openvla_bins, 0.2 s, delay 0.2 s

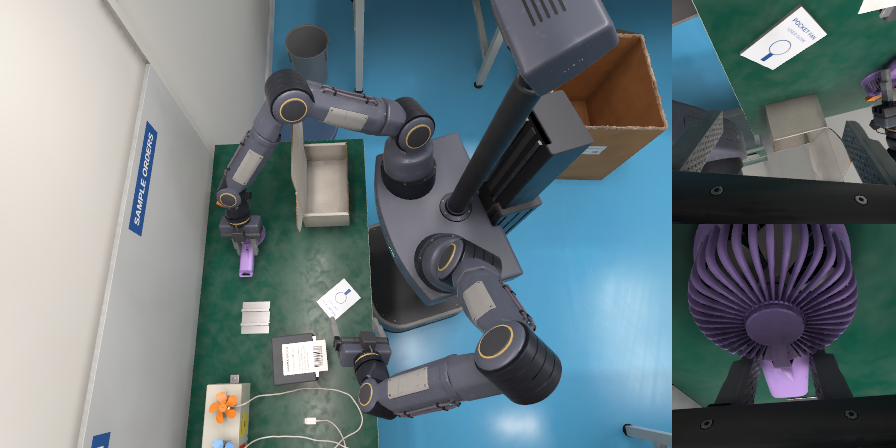R -264 79 1197, 4 74 67, 100 -1 -5, 39. L 45 246 989, -19 -46 87, -96 -9 -26, 100. Base. Camera 1960, -5 -34 -94

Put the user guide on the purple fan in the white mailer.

126 129 106 128 126 127 76 128 128 129 128 128 128 232 128 128 128
